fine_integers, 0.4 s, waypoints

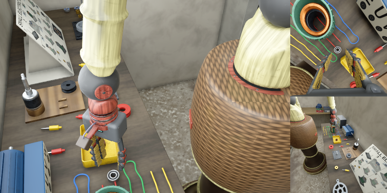R 425 141 85, 1 -1 -100, 93 -36 1, 51. Camera 309 561 699, 4 -74 -67, -100 -4 -1
42515,14114,8497,25785,17730,98,5125

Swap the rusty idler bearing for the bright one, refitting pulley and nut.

42280,14480,6743,25045,18890,147,5126
